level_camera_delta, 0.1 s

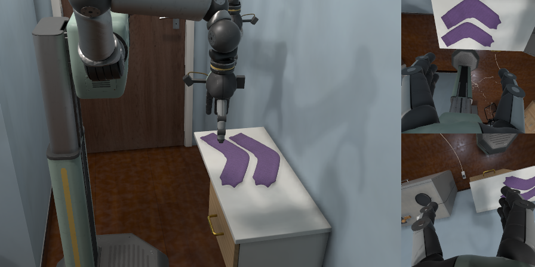R 63 551 1030, -1 100 4, -4 -4 100, 122, tips 0 -71 145, 23 69 147, 0 69 147, -23 69 147. L 118 538 1526, 1 100 0, 16 0 -99, 122, tips 0 71 145, 23 -69 147, 0 -69 147, -23 -69 147. Base. Camera 1805, 1 50 87, 100 -3 0

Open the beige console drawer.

R493554525508517500482t500510500i500490500m500490500r500490500 L513555526500490500482t500489500i500511500m500511500r500511500 B500500500
